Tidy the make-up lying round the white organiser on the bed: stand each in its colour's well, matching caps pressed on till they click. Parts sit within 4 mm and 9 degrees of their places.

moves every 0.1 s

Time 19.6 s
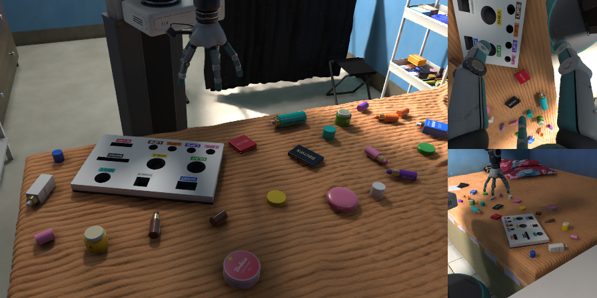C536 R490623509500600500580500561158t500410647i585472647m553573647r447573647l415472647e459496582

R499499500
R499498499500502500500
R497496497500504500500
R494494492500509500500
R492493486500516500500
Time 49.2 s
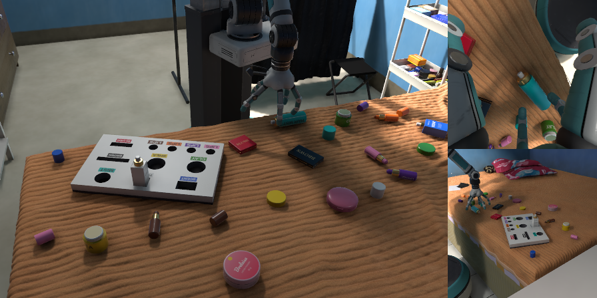C536 R546669540499600500595501531142t500381627i610464630m535548647r466548647l411471641e531535610

Rl489497495
Rl492498496
Rl493498497
R499500501l494498497
R499504501l495498497
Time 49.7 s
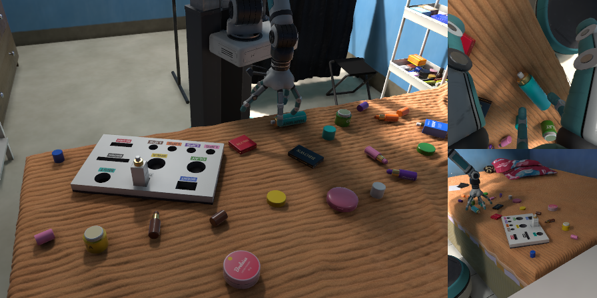C536 R546670540499600500595501531142t500381627i610464630m535548647r465548647l396466634e531535610

R500509501l495498497
R500515500500500499500l495498497
R500520500l495498497
R500519501l495498497
R500515501
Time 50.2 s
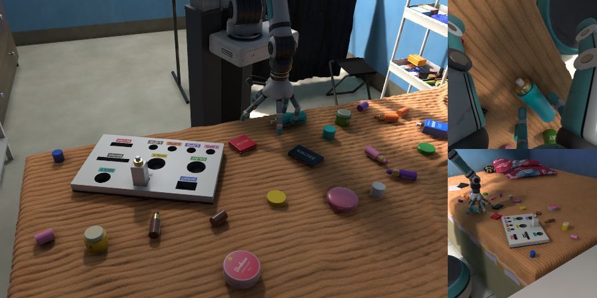C536 R546679540500600501595500531142t500381627i610464630m535548647r465548647l390464630e532538604

R499510501
R499507501
R499504501
R500501500
hold
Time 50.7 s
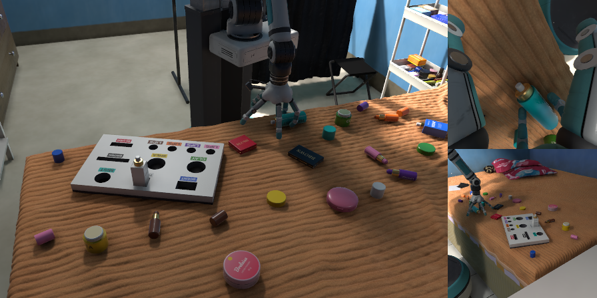C536 R546682540500600500595500531142t500381627i610464630m535548647r465548647l388463629e533539601

hold
R499499501m494491500r507490500
Rm491488500r509488500
Rm491488500r508488500
hold
Rm495494500r503496500
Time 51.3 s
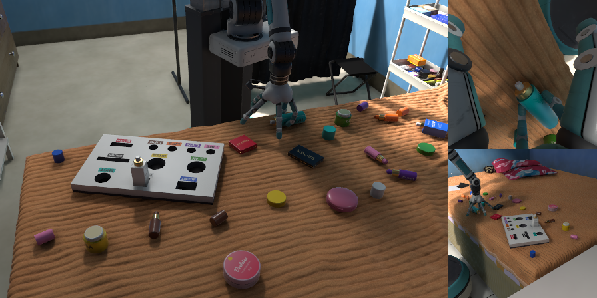C536 R546682540500600500595500531124t500381627i610464630m528537647r472536647l388463629e533539601

Rm494493499r505496499
Rm492493498r507496499
Rm491494497r509496498
Rm490497497r511498498
Rm490501497r512499498
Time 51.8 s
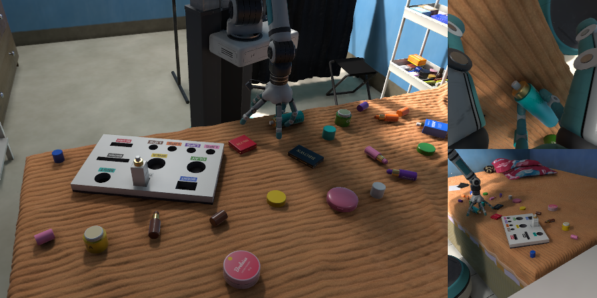C536 R546682540500600500595500531119t500381627i610464630m526531646r473533647l388463629e533539601

Rm489505498r514501497
hold
R500498500
R500494500
R499488501
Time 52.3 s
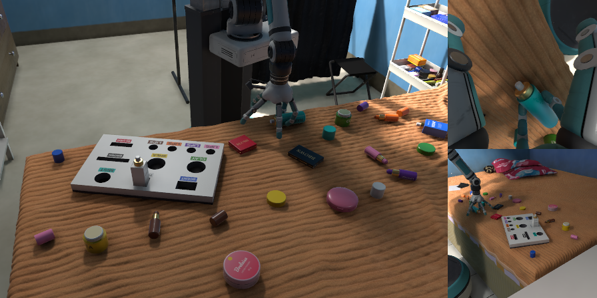C536 R546681540500600500595500531123t500381627i610464630m527537646r475535646l388463629e532539602

R499480501
R499474501
R500475500
R500481500
R500490500
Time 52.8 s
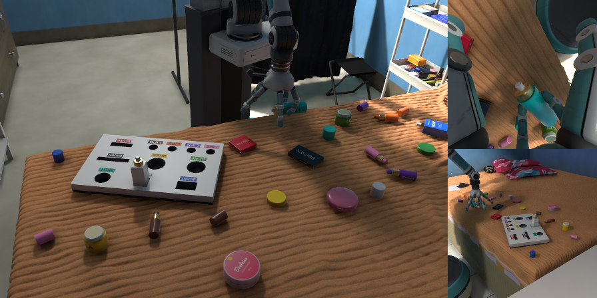C536 R546670540500600500595500531123t500381627i610464630m527537646r475535646l388463629e531535610

hold
hold
R499493499
R498485495499500500500
R495475486497499500500
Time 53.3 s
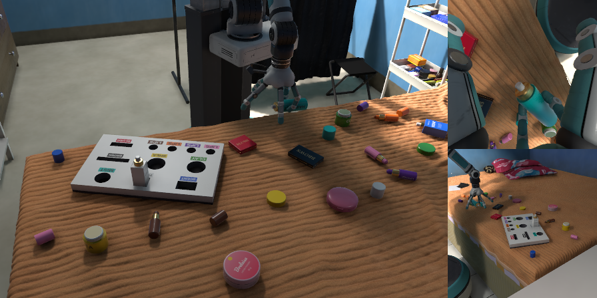C536 R546666539500600500595500531123t500381627i610464630m527537646r475535646l388463629e530535612

R490467477494499500500
R481465466491498502500
R473467458489497503500
R469471454487497504500
R465474453485496505500
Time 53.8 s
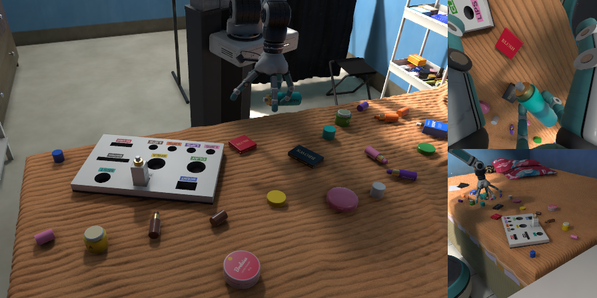C536 R535649519496598482594510534123t500381627i610464630m527537646r475535646l388463629e527533615

R462477454485496506500
R460479455486496506500
R458481457486496507500
R457481458485495508500
R455482460485495509500
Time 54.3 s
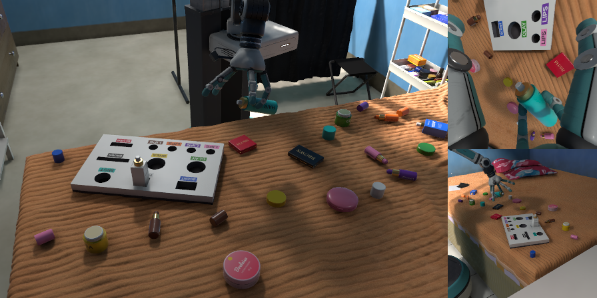C536 R512638493487589456588530537123t500381627i610464630m527537646r475536646l388463629e523535611

R454482461486495509500
R453483463486494510500
R451483465486494511500
R449484467486493512500
R448485469486493513500
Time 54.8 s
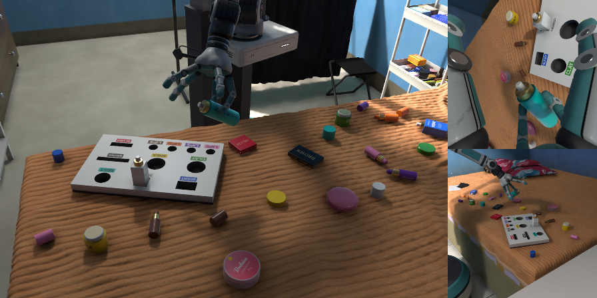C536 R488629474479574436577553535123t500381627i610464630m527537646r475536646l388463629e516538603

R446485471486492514500
R444486474486492514500
R442488478487491515500
R441491481487490517500
R439495486487489518500
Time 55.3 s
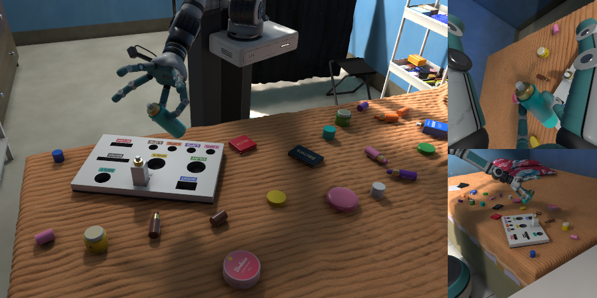C536 R455621457474546415550582529123t500381627i610464630m527537646r475536646l388463629e505545595

R438500491487489519500
R441509498487488519500
R445519504488488519500
R452531511488489518500
R460540516489490516500
